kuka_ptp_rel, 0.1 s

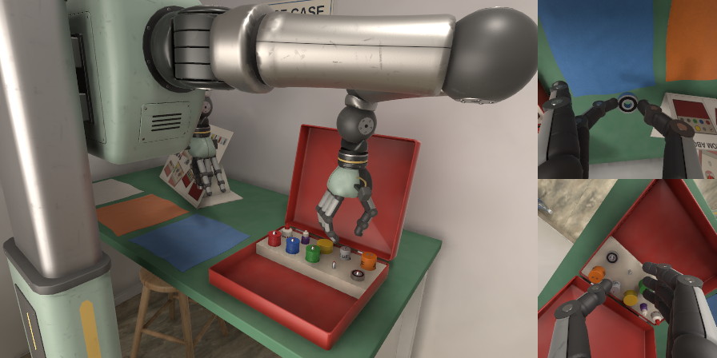R joints 89 79 -98 136 -84 -7 7, 339 -349 151, 0 0 -100, -77 64 0, 44, tips 0 -31 145, 23 30 146, 0 30 147, -23 30 146. L joints 100 34 -114 137 -71 -7 89, 340 145 142, 0 0 -100, 19 98 0, 26, tips 0 23 145, 23 -87 141, 0 -20 146, -23 -87 141. Torso joints 771. Base. Camera -275 -646 481, 72 61 -31, 65 -76 2

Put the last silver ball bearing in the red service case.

L: PTP_REL {A1 0.00, A2 -0.04, A3 0.01, A4 0.01, A5 -0.01, A6 0.01, A7 0.05}
L: GRIP(11.2)
SET_base({forward -0.4, left -26.8, turn_left -0.64})
